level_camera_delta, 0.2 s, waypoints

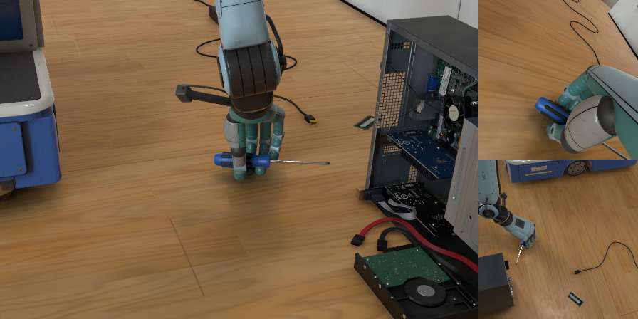R 18 554 996, 0 100 0, 11 0 99, 4, tips 19 47 146, 26 71 149, 5 65 148, -15 62 144, -34 79 130. Camera 573, 1 47 88, 100 -3 0

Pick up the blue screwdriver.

R500500500500500500512t499490502i499500500m500505501r500508500l501499500
